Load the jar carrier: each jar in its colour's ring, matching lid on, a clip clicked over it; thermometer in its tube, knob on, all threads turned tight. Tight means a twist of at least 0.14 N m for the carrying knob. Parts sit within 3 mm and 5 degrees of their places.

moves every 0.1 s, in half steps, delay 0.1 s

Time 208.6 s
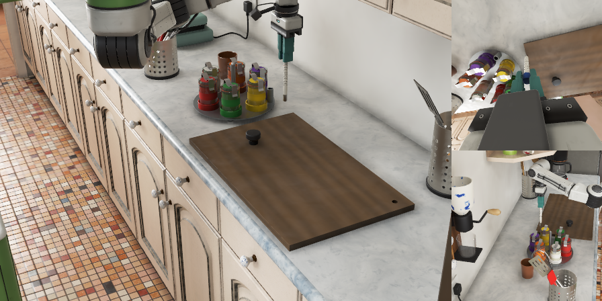C529 R538679716500600500538500408016e459639713

R463496598
R470496583e488496503
R478500563
R486502538
R493500519
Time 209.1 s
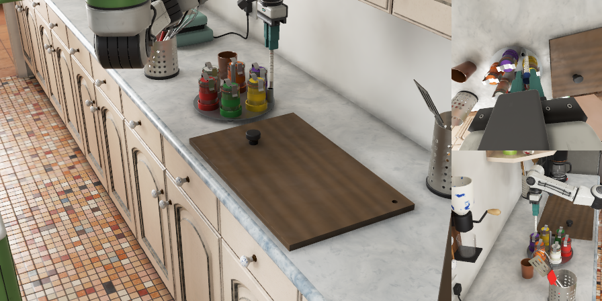C529 R530678737500600500538500408016e454639714

R496500507
hold
hold
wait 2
R503508499
R504516500
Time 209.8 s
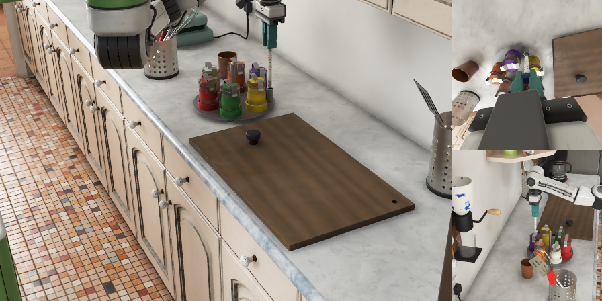C529 R530678739500600500538500408016e453639714

R503524499
R501530498
R500542500
R500548500
R500540500
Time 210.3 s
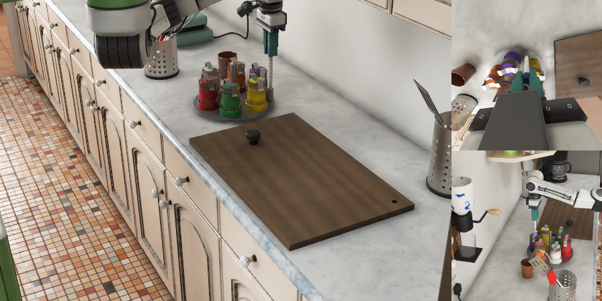C529 R530686739500600500538500408016e453643714

R501526498
hold
R498504499501500498505
hold
R500504500
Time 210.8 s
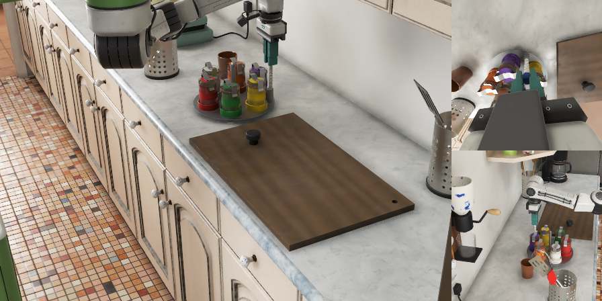C529 R530692739500600500538500408016e453646713

hold
hold
hold
hold
R500504500500500500540
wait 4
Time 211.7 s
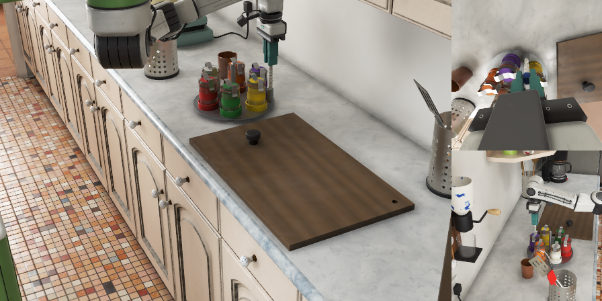C529 R530692739500600500538500408016e453646713

hold
hold
hold
hold
hold
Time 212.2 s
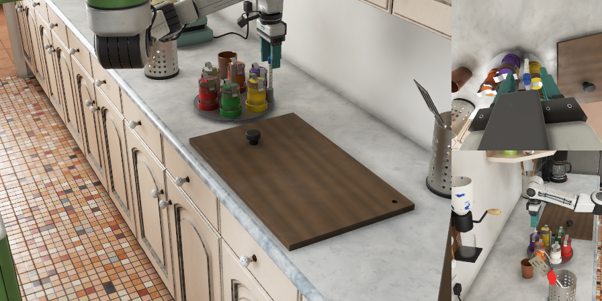C529 R530692739500600500538500408056e453647713

R495488496
R489472486500498500500
R476472471500488500500e470482507
R461492452500474500500e447488508
R455510438500466500500e440502504
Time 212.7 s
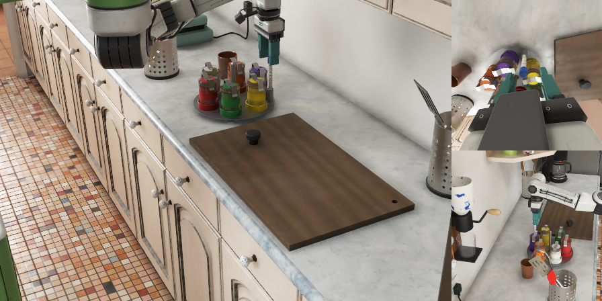C529 R528688736500600501542501409056e449645714

R460520431498464499500e446508500
R470524430498464499500e461510499
R478524431497462501500e475516497
R484522432497462501500e483506498
R489520432498464499500e483504498
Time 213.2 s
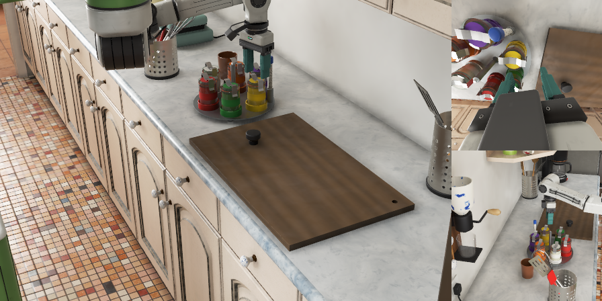C529 R518693719500600501569500427056e437647714

R491520431498464499500e493514496
R493522432498464499500e498524495
R495522433500462500500
R495522433499462502500
R496522431497464501500e509518495
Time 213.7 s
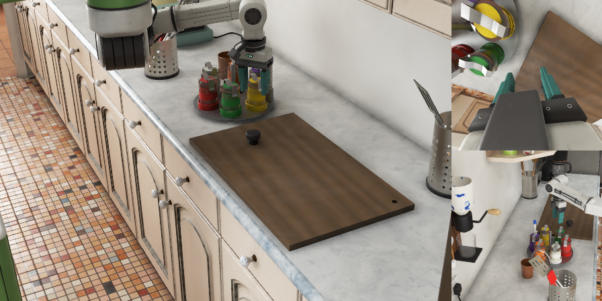C529 R516699701500600500589500455056e435651713

R496522431498464499500e509498500
R495522428500464500500e512506499
R496524427500462500500e519524494
R497528429500464500500e520534490
R496528436498468499500e519534489
